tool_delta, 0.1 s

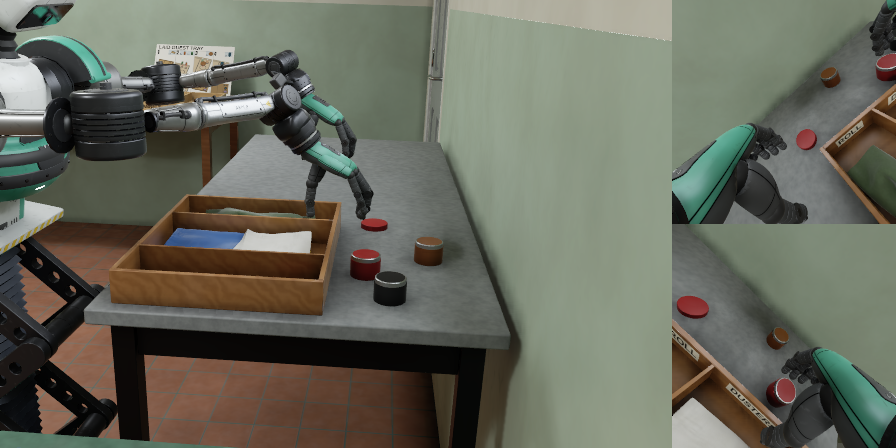R 11 372 1200, 1 100 0, 99 -1 11, 76, tips 15 1 125, 21 92 125, 4 92 126, -12 92 122, -28 94 107. L -13 334 1487, 0 100 -1, -98 1 20, 76, tips 15 -1 124, 21 -92 126, 4 -92 125, -13 -92 121, -27 -93 108. Base. Camera 1325, 1 32 95, 100 -3 0

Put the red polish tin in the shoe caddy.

R497503501500500500496t500503500i500496500m500496500r500497500l501497501 L500500500t500500500i500500500m500500500r500500500l500500500 B500500500
